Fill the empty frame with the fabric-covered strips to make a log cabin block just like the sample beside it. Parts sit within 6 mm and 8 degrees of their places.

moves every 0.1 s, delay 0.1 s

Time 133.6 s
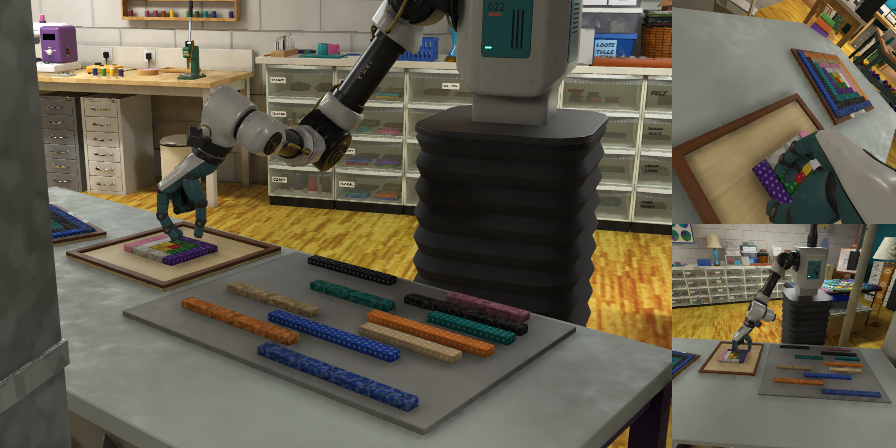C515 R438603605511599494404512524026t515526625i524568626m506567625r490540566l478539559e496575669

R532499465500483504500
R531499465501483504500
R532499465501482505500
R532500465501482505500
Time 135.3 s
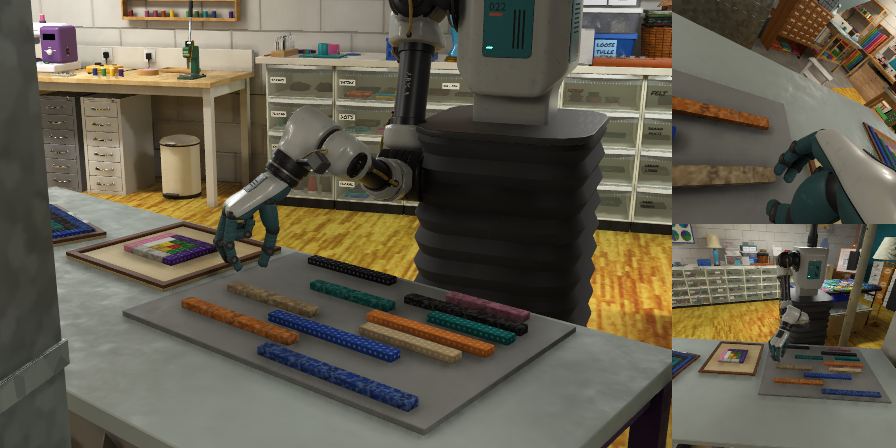C515 R470605571498600499406498466026t515526625i524568626m506567625r490540566l478539559e536585642

B478518554
B473522564
R502498501 B470524571
B469525575
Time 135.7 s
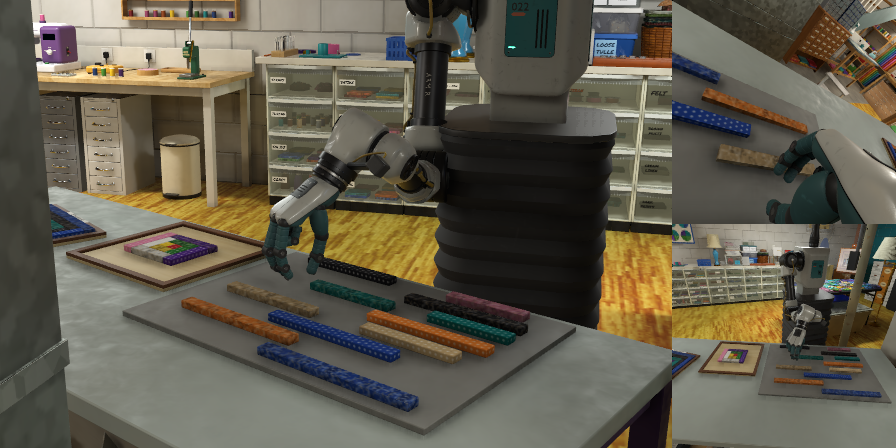C515 R496604559498600499413498452026t515526625i524568626m506567625r490540566l478539559e550585641

B468525576
B469524575
B471522570
B475520561
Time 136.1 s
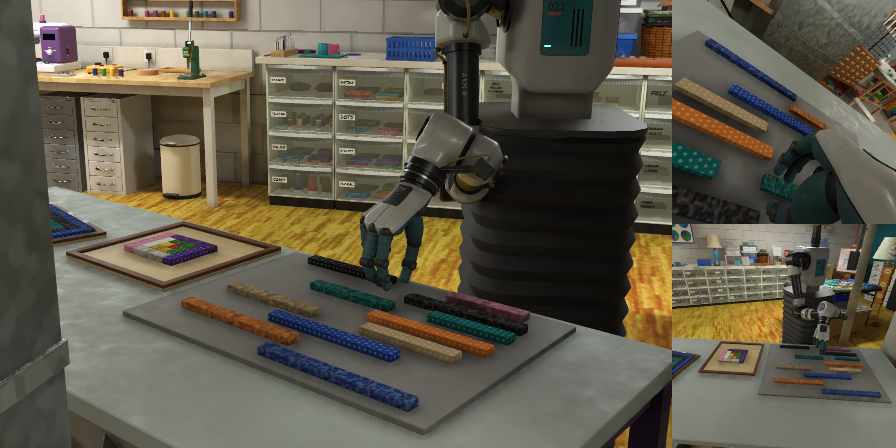C515 R532604551498600499425498434026t515526625i524568626m506567625r490540566l478539559e567585642

B479517551
B484513539
B490509525
B496504511
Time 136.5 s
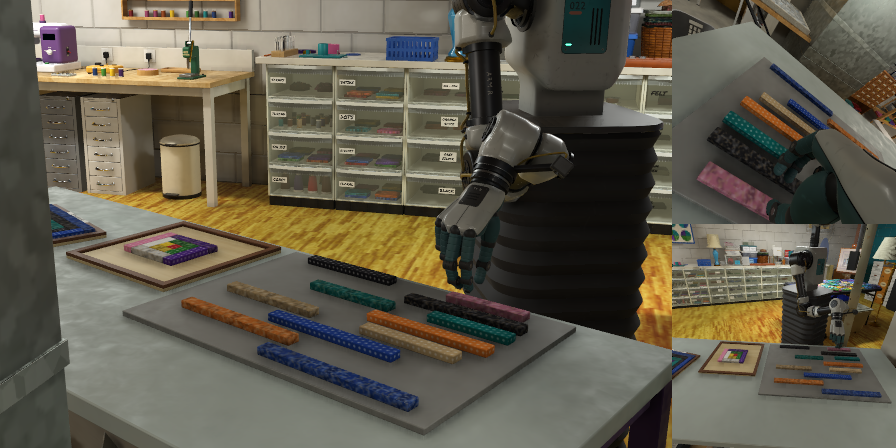C515 R555604550498600498435498424026t515526625i524568626m506567625r490540566l478539559e576585644

hold
hold
hold
hold
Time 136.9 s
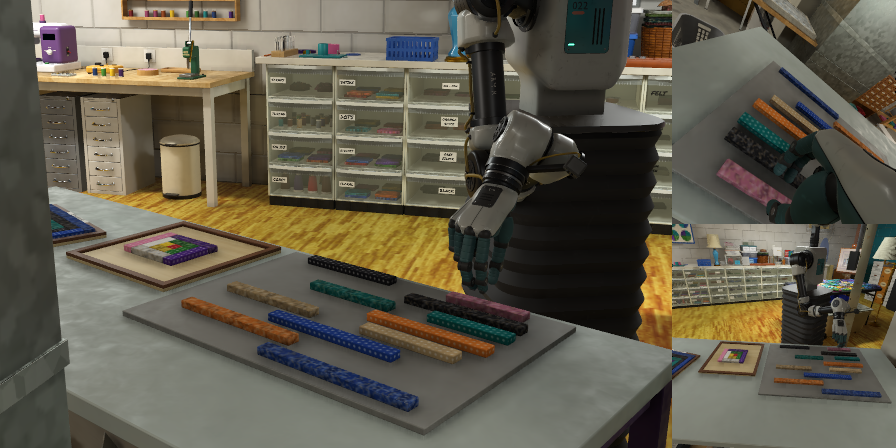C515 R557604549499600498436498423026t515526625i524568626m506567625r490540566l478539559e576585644

hold
hold
hold
hold
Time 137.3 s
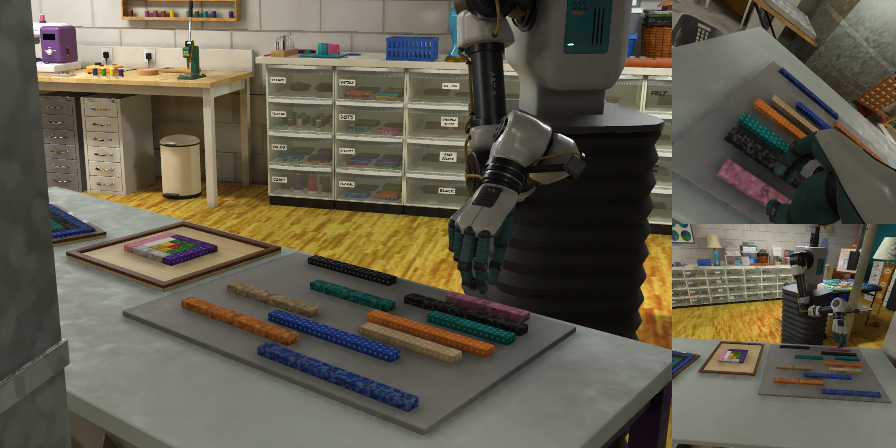C515 R557604550499600498436498423026t515526625i524568626m506567625r490540566l478539559e576585644

R502504499
R504510499
R504513499
R502512500
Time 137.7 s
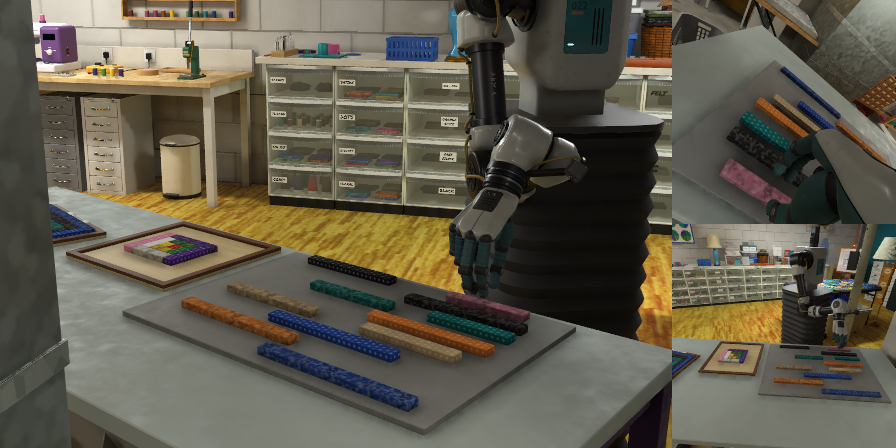C515 R557606549499600498436498423026t515526625i524568626m506567625r490540566l478539559e577585644

R501510501
R500507501
hold
hold
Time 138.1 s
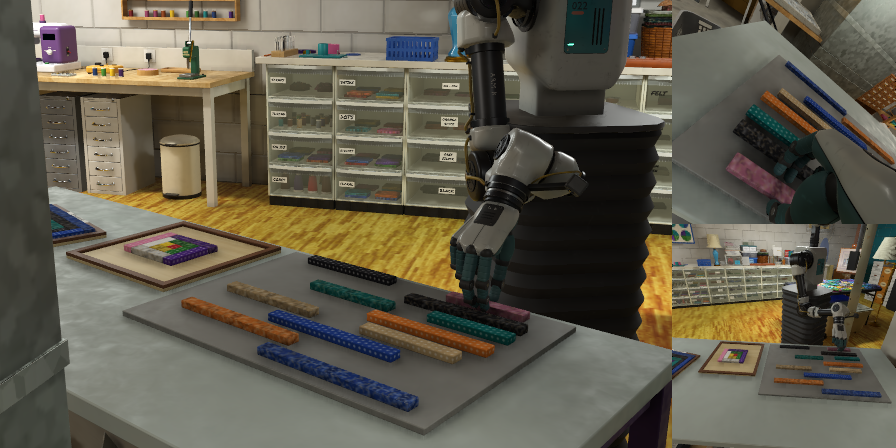C515 R558611549499600498436498423026t515526625i524568626m506567625r490540566l478539559e576586646

hold
Rt500506500i500494500m500496500
hold
Rt500506500i500494500m500495500
Rt500501499i500498499m501500500
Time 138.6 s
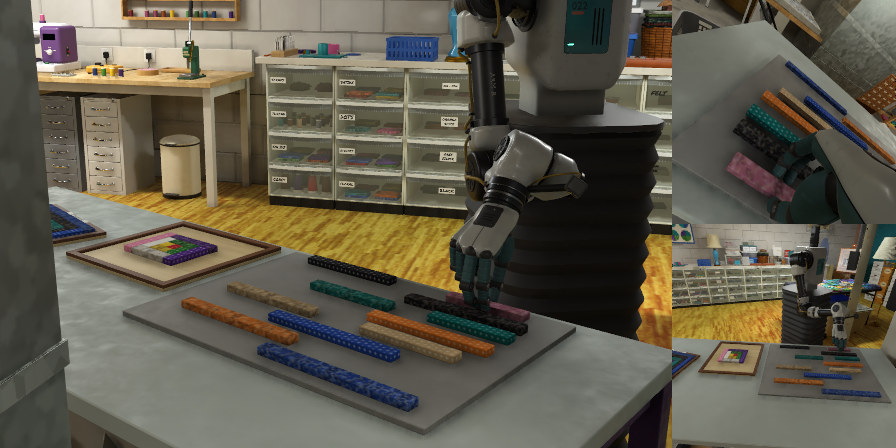C515 R558611549499600498436498423019t515529625i524564626m506564625r490540566l478539559e576586646

R501499501t501506498i500497499m500498499
Rt501509497i499496498m500497498r500500497l501500497
R501497501t501509498i499496499
R501493500r500500497
